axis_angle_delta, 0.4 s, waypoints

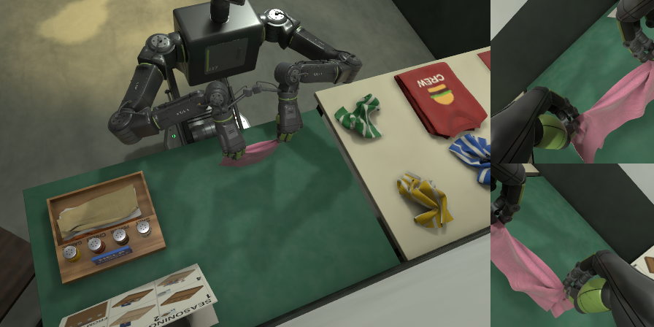R 453 -110 163, -1 -1 -100, 99 16 -1, 0, tips 19 49 121, 24 59 126, 5 52 124, -10 43 56, -22 42 51. L 450 66 163, 0 0 -100, -99 14 0, 0, tips 20 -51 120, 25 -62 127, 6 -51 124, -10 -43 56, -22 -42 51. Base. Camera 936 -405 1216, -36 27 -89, 39 91 11

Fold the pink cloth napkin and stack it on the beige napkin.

right position: 0.0 -0.1 0.0; rotation: 0.93 -0.35 0.10 0.1; thumb: -0.2 0.6 -0.3; index: -0.2 -1.1 -0.4; middle: 0.0 -0.3 -0.3; ring: 0.0 0.0 0.0; little: 0.0 0.0 0.0
left position: 0.0 -0.1 0.0; rotation: 0.94 -0.32 0.09 0.1; thumb: -0.2 -0.5 -0.2; index: -0.3 1.5 -0.5; middle: 0.0 0.4 -0.2; ring: 0.0 0.0 0.0; little: 0.1 0.0 0.0
base: -1.9 -10.8 0.1
